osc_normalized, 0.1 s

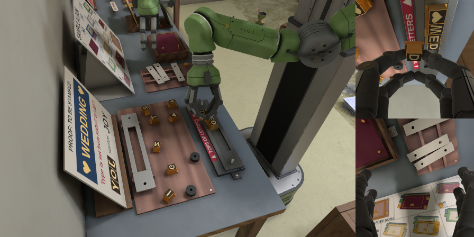R 460 -256 149, -1 0 -100, 42 91 0, 126, tips 18 -74 147, 18 74 147, -18 74 147, -18 -74 147. L 427 116 76, 11 43 -90, -97 23 -1, 17, tips 18 15 147, 18 -18 146, -18 -6 143, -18 6 143. Base. Camera 727 585 633, -28 -63 -72, -92 40 1

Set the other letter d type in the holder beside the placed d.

[0.000, 0.000, 0.000, 0.000, 0.000, 0.000, -1.00, 0.000, 0.000, 0.000, 0.000, 0.000, 0.000, 0.000, 0.000, 0.000, 0.000, 0.000, 0.000, -0.055, 0.069, -0.008, 0.002, -0.004, 0.050, 0.97, 0.000, 0.000, 0.000, 0.000, 0.000, 0.000, 0.000, 0.000, 0.000, 0.000, 0.000, 0.000, 0.000, 0.000, 0.000]
